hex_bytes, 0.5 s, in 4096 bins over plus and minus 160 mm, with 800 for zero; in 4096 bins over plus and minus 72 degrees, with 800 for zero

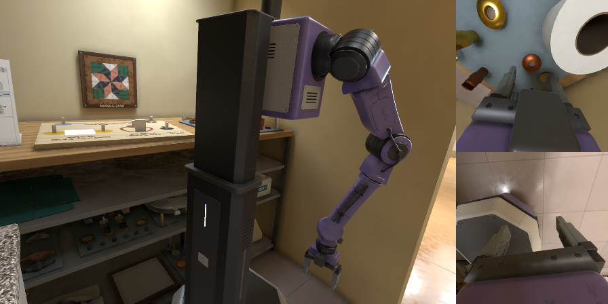R 388 661 729, 0 100 0, 73 0 -68, 94. L 170 148 1463, 1 100 0, 18 0 98, 64. Base. Camera 1082, 2 27 96, 100 -7 0

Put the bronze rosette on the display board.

800800800800800800000803801A4880380E80E527800800800
